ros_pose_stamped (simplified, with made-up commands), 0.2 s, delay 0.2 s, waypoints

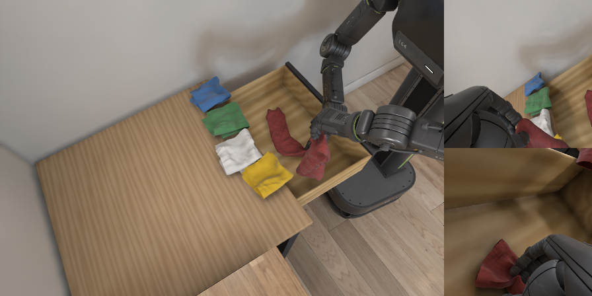R 380 7 694, -17 -10 -98, 86 47 -20, 22, tips 13 22 105, 18 56 105, 3 56 105, -10 56 102, -23 58 92. L 532 131 1134, 5 -13 -99, -37 92 -14, 0, tips 14 -38 102, 17 -51 105, 3 -47 105, -10 -45 102, -23 -46 92. Base. Camera 873 429 1802, -11 -48 -87, -92 38 -9
right_pose: {position: {x: 0.3804, y: 0.0069, z: 0.6942}, orientation: {x: -0.505, y: -0.857, z: 0.087, w: 0.050}}
right_gripper: {position: 0.0217}
right_thumb: {thumb_x: 0.0129, thumb_y: 0.0216, thumb_z: 0.1047}
right_index: {index_x: 0.0177, index_y: 0.0559, index_z: 0.1051}
right_middle: {middle_x: 0.0030, middle_y: 0.0559, middle_z: 0.1049}
right_ring: {ring_x: -0.0103, ring_y: 0.0561, ring_z: 0.1022}
right_little: {little_x: -0.0231, little_y: 0.0581, little_z: 0.0916}
left_pose: {position: {x: 0.5322, y: 0.1315, z: 1.1343}, orientation: {x: -0.189, y: 0.979, z: -0.069, w: 0.011}}
left_gripper: {position: 0.0000}
left_thumb: {thumb_x: 0.0142, thumb_y: -0.0385, thumb_z: 0.1019}
left_index: {index_x: 0.0173, index_y: -0.0515, index_z: 0.1054}
left_middle: {middle_x: 0.0027, middle_y: -0.0475, middle_z: 0.1045}
left_ring: {ring_x: -0.0104, ring_y: -0.0446, ring_z: 0.1023}
left_little: {little_x: -0.0235, little_y: -0.0459, little_z: 0.0920}
base: {forward: 0.0000, left: 0.0000, turn_left: 0.000}

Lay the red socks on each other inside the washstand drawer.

right_pose: {position: {x: 0.3950, y: -0.0100, z: 0.7342}, orientation: {x: -0.463, y: -0.884, z: 0.055, w: 0.029}}
right_gripper: {position: 0.0299}
right_thumb: {thumb_x: 0.0129, thumb_y: 0.0176, thumb_z: 0.1047}
right_index: {index_x: 0.0177, index_y: 0.0609, index_z: 0.1051}
right_middle: {middle_x: 0.0030, middle_y: 0.0609, middle_z: 0.1049}
right_ring: {ring_x: -0.0103, ring_y: 0.0611, ring_z: 0.1022}
right_little: {little_x: -0.0231, little_y: 0.0631, little_z: 0.0916}
left_pose: {position: {x: 0.5323, y: 0.1314, z: 1.1349}, orientation: {x: -0.192, y: 0.979, z: -0.068, w: 0.012}}
left_thumb: {thumb_x: 0.0149, thumb_y: -0.0514, thumb_z: 0.0958}
left_index: {index_x: 0.0167, index_y: -0.0402, index_z: 0.1011}
left_middle: {middle_x: 0.0033, middle_y: -0.0438, middle_z: 0.1026}
left_ring: {ring_x: -0.0104, ring_y: -0.0445, ring_z: 0.1023}
left_little: {little_x: -0.0234, little_y: -0.0468, little_z: 0.0920}
base: {forward: 0.0003, left: -0.0005, turn_left: 0.000}
